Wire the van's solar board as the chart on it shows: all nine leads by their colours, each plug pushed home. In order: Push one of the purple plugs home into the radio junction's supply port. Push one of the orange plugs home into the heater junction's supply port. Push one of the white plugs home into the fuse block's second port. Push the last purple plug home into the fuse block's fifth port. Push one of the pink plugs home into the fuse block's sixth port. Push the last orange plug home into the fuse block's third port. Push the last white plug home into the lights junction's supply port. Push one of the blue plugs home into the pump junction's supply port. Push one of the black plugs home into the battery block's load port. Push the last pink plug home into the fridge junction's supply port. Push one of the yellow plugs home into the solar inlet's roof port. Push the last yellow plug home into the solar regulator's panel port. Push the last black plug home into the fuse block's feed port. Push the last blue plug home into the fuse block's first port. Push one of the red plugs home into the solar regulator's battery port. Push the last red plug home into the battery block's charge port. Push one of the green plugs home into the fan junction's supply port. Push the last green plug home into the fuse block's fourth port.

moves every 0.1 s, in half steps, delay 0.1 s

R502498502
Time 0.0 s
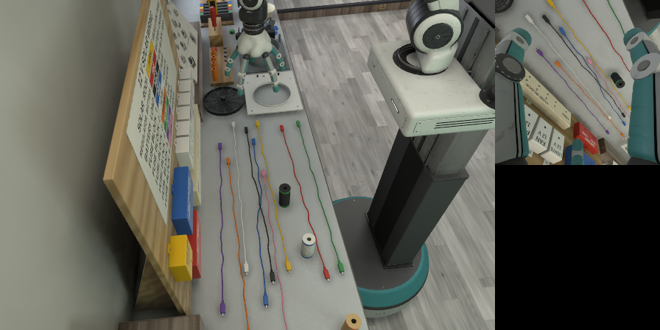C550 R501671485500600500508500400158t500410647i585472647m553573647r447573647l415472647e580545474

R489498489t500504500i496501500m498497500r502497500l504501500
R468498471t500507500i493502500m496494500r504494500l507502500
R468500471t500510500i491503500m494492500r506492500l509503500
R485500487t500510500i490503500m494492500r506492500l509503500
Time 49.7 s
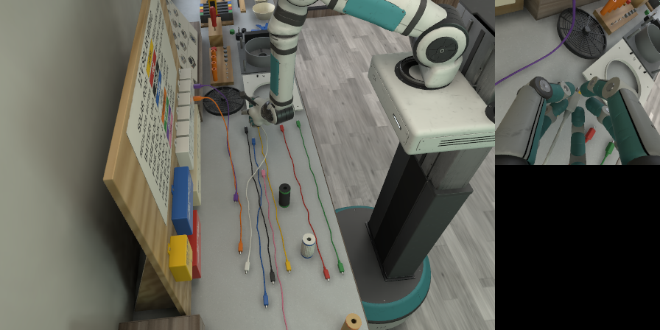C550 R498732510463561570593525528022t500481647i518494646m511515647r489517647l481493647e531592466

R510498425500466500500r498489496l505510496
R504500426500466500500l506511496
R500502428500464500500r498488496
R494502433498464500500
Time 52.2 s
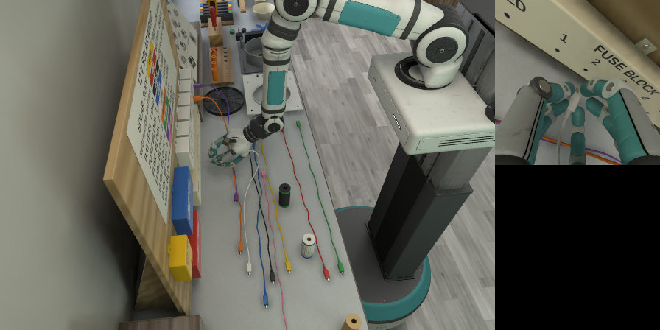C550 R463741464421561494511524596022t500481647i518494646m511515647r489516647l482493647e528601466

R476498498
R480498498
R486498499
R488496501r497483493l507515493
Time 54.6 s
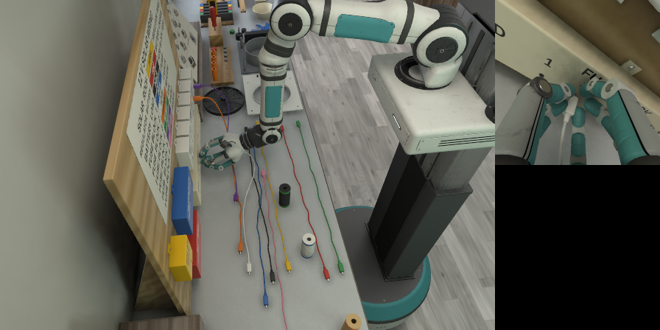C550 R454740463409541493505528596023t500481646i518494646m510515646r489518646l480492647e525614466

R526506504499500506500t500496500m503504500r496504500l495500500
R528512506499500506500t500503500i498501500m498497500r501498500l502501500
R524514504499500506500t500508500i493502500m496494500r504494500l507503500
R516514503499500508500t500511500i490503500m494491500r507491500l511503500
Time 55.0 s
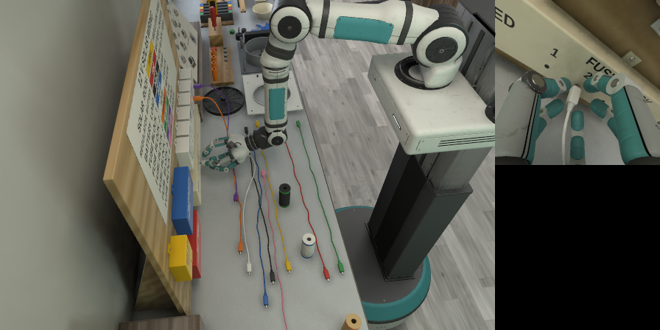C550 R459742464408538492504529596036t500474647i524492647m515520647r484522646l475492647e525617467

R510512503t500509500i489503500m496495500r507490500l512504500
R506508502t500506499i494502499m496495499r503496499l506502499
R502504500t500504499i495502499m497496499r503495499l505502499
R500502500t500504498i495502497m497495497r503496497l505502497
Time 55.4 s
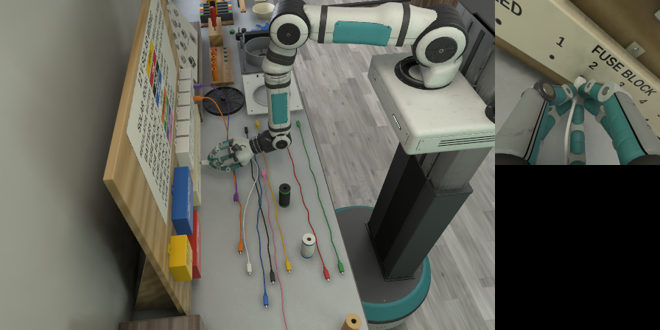C550 R461745464406534492503529596014t500485647i514495647m509513647r491512647l486495647e525621468

R498498500t500501500i498501500m499499500r500499500l501500500
R496494500i499500500m500499500r501500500l501500500
R490492497t500503499i495502497m497496498r503497498l505501498
R486494497t500501500i499500500m500499500r500500501l501500500
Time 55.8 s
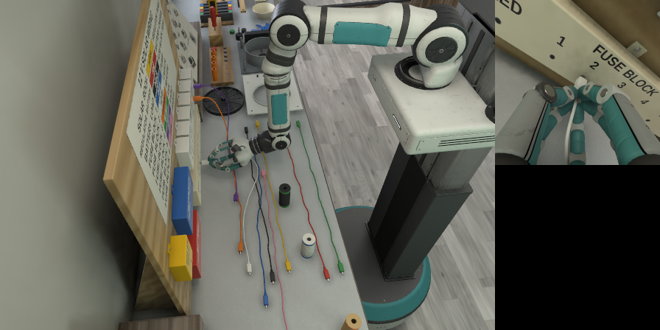C550 R460745464406534492503529596010t500487646i512496647m508511646r492511646l488496646e525621468

R484496499i498501499m499499499r500499499l502500499
R478496500t500504498i494502497m497495497r503495497l506502497
R476498500i492502496m496493497r505494496l508502496
R476496498t500506497i492502496m497492497r505493496l508502496
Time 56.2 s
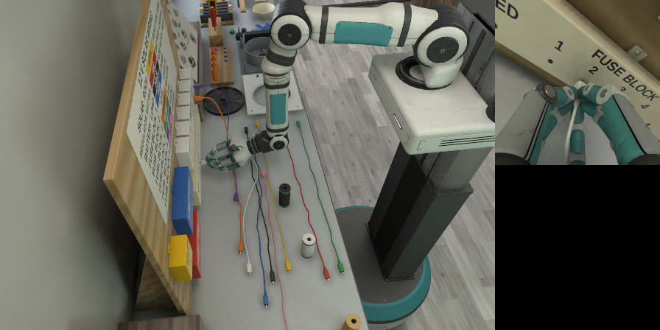C550 R459744463407535492503529596009t500488646i511497646m506511646r492511646l488496646e525621467

R476496500m497492496l509502495
Rt500507496i490503495m496491495r507492494l510503494
R488498499t500508496i489503494m495490494r508491494l511504494
R494498501
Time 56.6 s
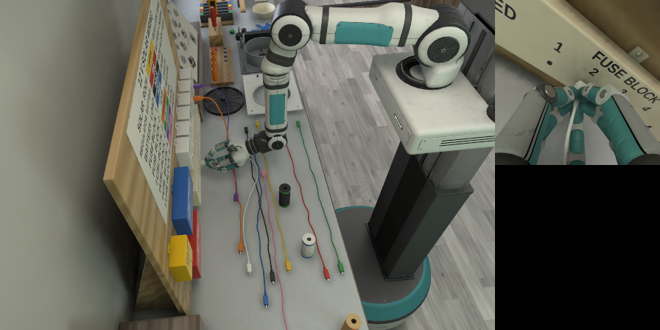C550 R458745463407535492503529596008t500488646i510497646m505510645r492510646l489496646e525621467

R498498502t500501498i496501496m500496497r503497496l504501496
R500498502t500490499i510497499m508507500r496507499l492497499
R502498502t500486500i518494501m513514502r491514501l483494501
R506496501t500482501i519494501m513515502r490515502l481494502
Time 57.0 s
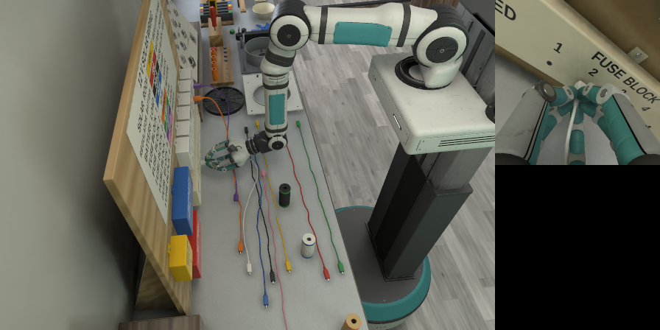C550 R457744463406535492503529596011t500486645i511496645m506511644r491511645l488496645e525621467

R514488501500500498500t500488502l487496502
R518476502501500494500t500494500i506498500m504505500r497505500
R522462502501500490500t500499500m501501500
R522454502501500490500i500500501
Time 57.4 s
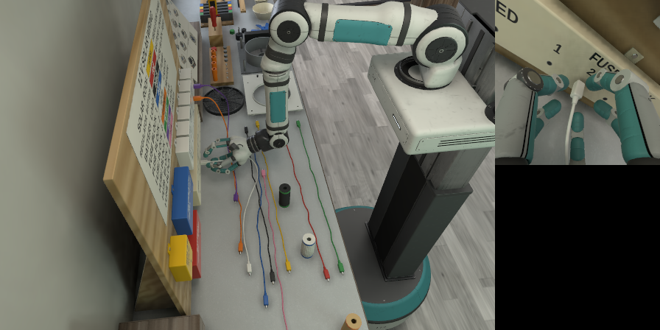C550 R460742463407537492504529596046t500469647i529491646m518525646r482525647l471490647e525618467

R516470503
R506490502
hold
hold
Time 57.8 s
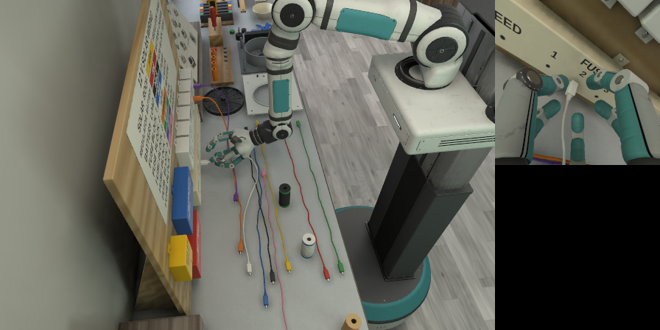C550 R463736464409541493505528596046t500469647i529491647m518525646r482525646l470490647e526609468

R528480502500488500500
R552460506500476498500
R555456509500470496500
R549462508500464496500
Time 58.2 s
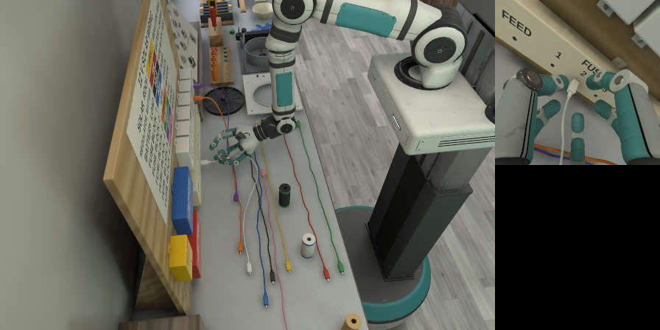C550 R468732464410541485497528596046t500469647i529491647m518525646r482525646l470490647e528604473

R540468505500462496500
R530472503500462496500
R524478500502462494500
R522482498502462494500
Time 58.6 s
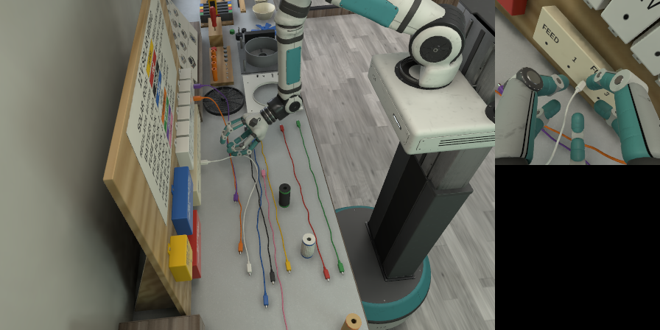C550 R477725464419544462472528592045t500469647i529491647m518525646r482525646l470490647e535596485

R521484494502462494500
R519488488504464494500
R520494474507464493500
R519502461507464493500
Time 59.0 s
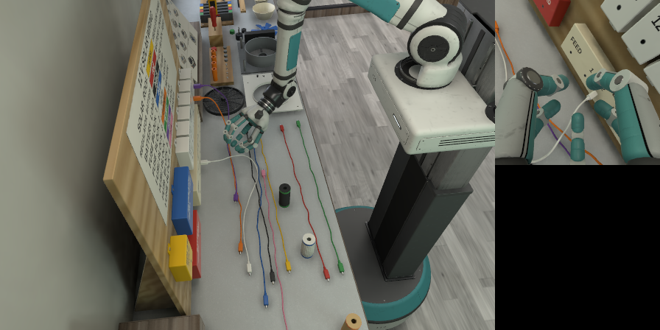C550 R481722462434549443449527582045t500469647i529491647m518525646r482525646l470490647e539591490

R517512459509464493500
R513522461508464495500
R509530469506464495500
R506534474504464496500
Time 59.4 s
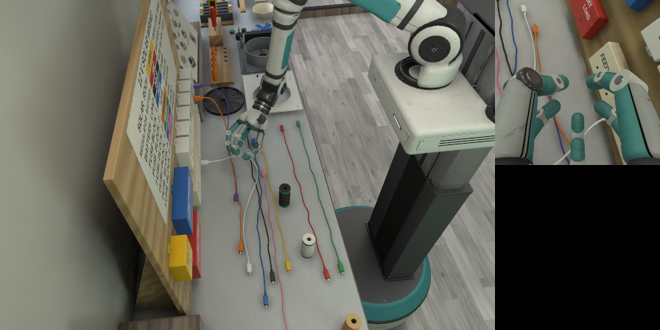C550 R485725453454556431430525567045t500469647i529491647m518525646r482525646l470490647e538592487

R504538480504464498500
R501544484504464498500
R497548490504466498500
R495548494504470498500
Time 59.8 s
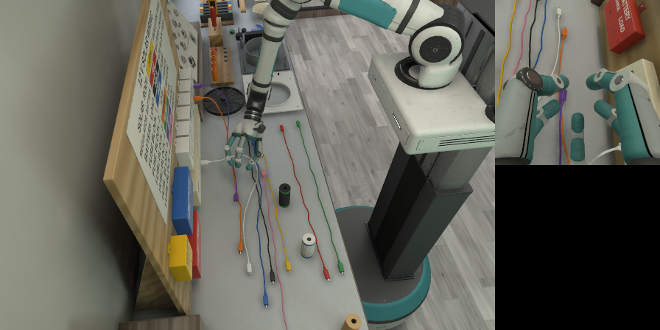C550 R487734448476559423414525545045t500469647i529491647m518525646r482525646l470490647e533601484

R496544496504476500500
R498534498504482500500
R498518500502490500500
R500504500
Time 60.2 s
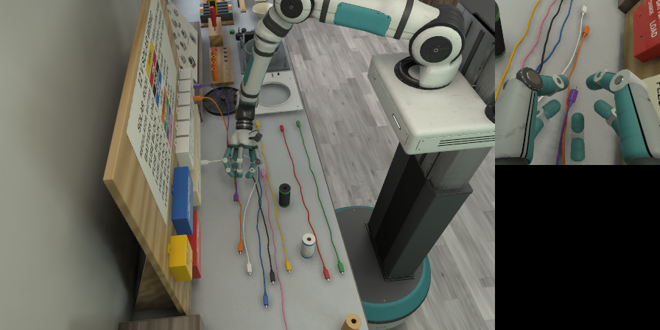C550 R486744447492561421407525529045t500469647i529491647m518525646r482525646l470490647e530613483

hold
hold
hold
hold
R489518483500496500500
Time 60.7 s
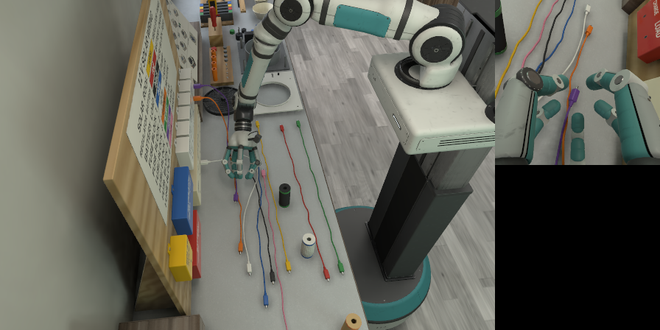C550 R486745447493561421407524527045t500469647i529491647m518525646r482525646l470490647e529614483

R477536468500492500500
R473548464500490500500
R477548468500492500500
R488544479
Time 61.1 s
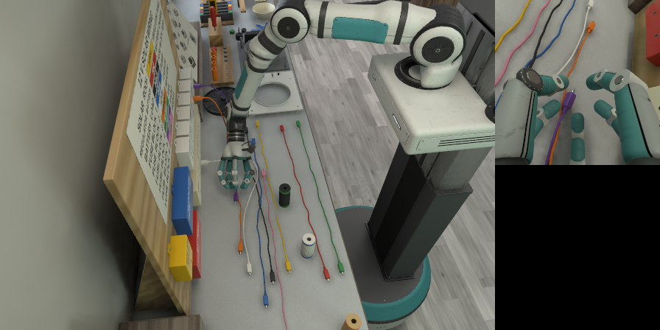C550 R480754441498561421406525522045t500469647i529491647m518525646r482525646l470490647e527623478

R497534492t500502500i497501499r500499500l502501499
R502518498t500505500i494502499m498497500r502496500l505502499
R502506500l505502500
Rt500505500i496501500m498497500r502497500
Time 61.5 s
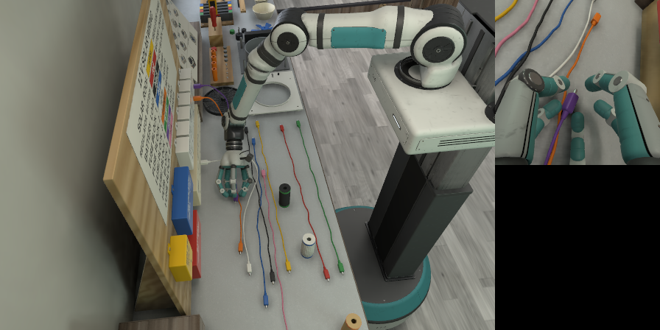C550 R479760439499561421405525521041t500472647i526492646m517524646r483523646l473491646e527631476

R502502500t500505500i496501500m497497500r502497500l504501500
Rt500505500i496501500m498497500r502497500l505502500
R502500500t500505500i496501500m498497500r502497500l505502500
R502502500t500505500i496501500m498496500r499500500l505502500
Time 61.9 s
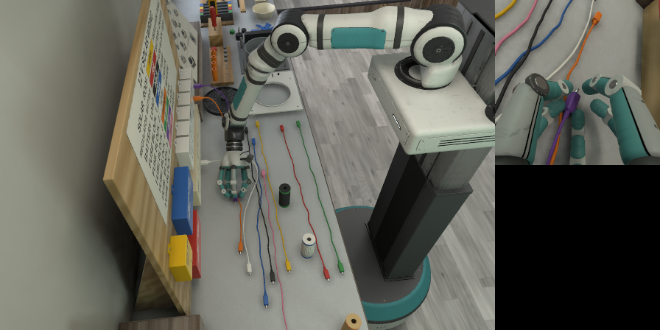C550 R479761439499561421405525521031t500478647i521493646m515520646r486520646l477492647e527632476

Rt500505500i496501500m498496500l506502499
Rt500505500i496501500m497496500l506503499
R502496500t500501499i499501499m499499499r499499500l503502498
R500492500t500497500i501500500m498499500r501495501l501502499
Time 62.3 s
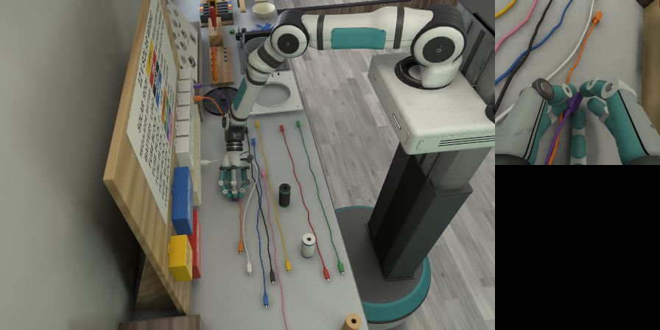C550 R479761439499562421405525521024t500484647i517494646m512516646r488520646l481493647e527633476

R500486500i501500500r501493501
R502474496r502492501
R505464492m500499500r501493499l501503499
R503452486r500493498
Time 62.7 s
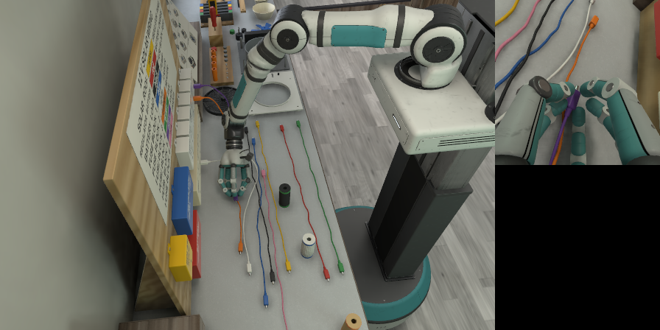C550 R479757438498561421405525521023t500481647i518494646m511516646r489517648l480492647e527629476

R503442482l503504499
R503434482r499494498l503505498
R503436482l504505498
R503460488r498494498l504506498
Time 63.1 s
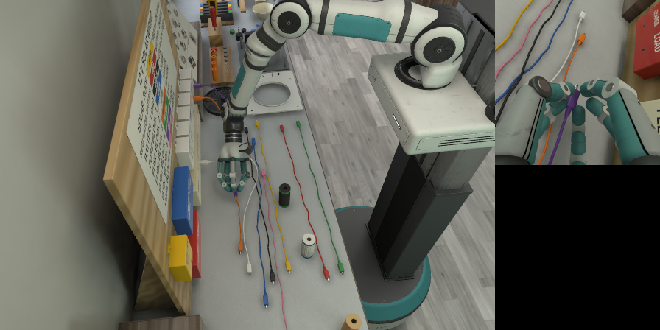C550 R480744434498562421405524522022t500481647i518494646m511515646r490516647l480492648e526617474

Rl505506498
Rl505507497
Rr497494498
Rl505507497
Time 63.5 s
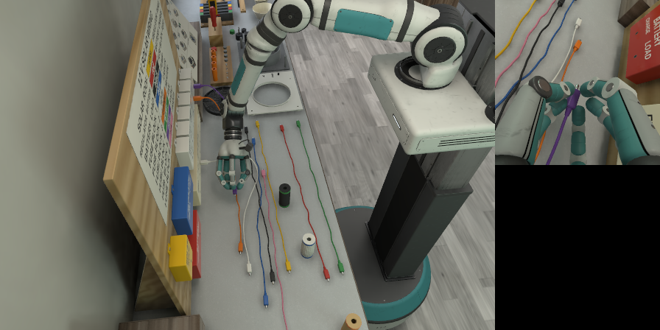C550 R480741433498562421405525521022t500481647i518494646m511515646r490516647l480492648e527612473

R502498500l505508496
Rr497494498l506508496
R500500496r496494498l506508496
R498506476500498500500l506508496
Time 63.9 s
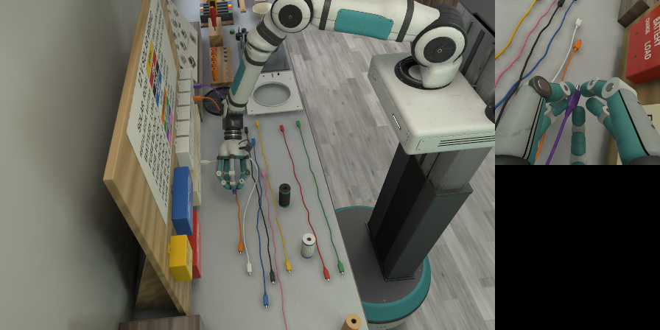C550 R480741433499561421405525521022t500481647i518494646m511515646r490516647l481492647e527612473

R496516457r496493498l506509496
R489540461500498502500
R484560477r496492498
R485564489l506509496
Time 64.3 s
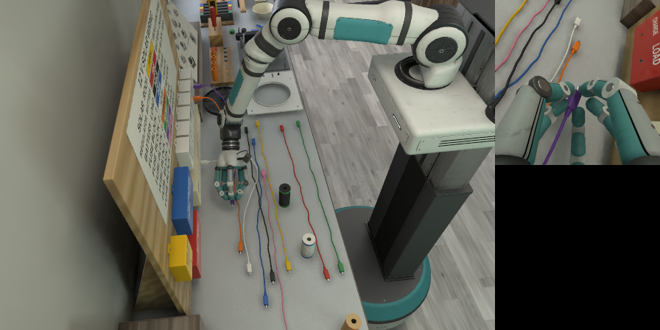C550 R478748426500561421405524519023t500481647i518494646m511515646r489517647l481493647e525617468

R484554499500502500500r497491498
R488538501
R492526499t500502500i499500500m499499500r498495499l503506498
R496514500t500505500i496501500m497496500r499498499l501502499
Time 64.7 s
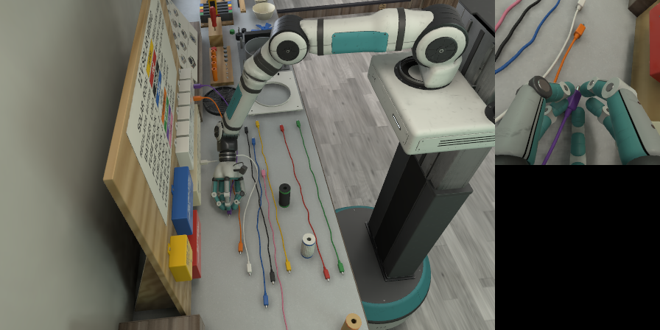C550 R474759425500561421405525520023t500481647i518494646m511515646r489517647l481493647e525632467

R498504502500502500500t500498500i502499500m501502500r499499499l499501499
R502498502t500493500i506498500m504505500r496502499l496500499
Rt500489500i511497500m506509500r493505499l492500499
R502494500t500489500i511496500m507509500r491508499l489499499
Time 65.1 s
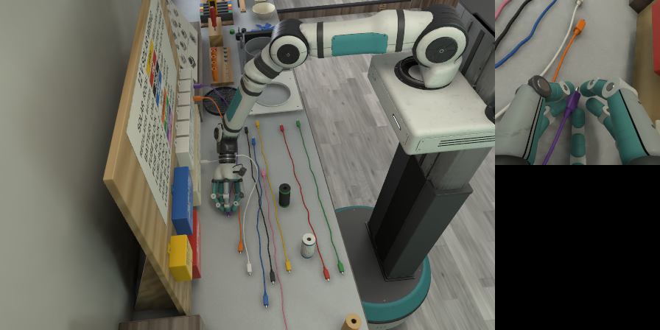C550 R474761425499561421405525521028t500478647i520494646m512517646r487519647l478492646e525634467

R502494500m505507500r492508499l489498499
R502494500r494507500l490498500
R502490502
R504474504r497504501l495499501
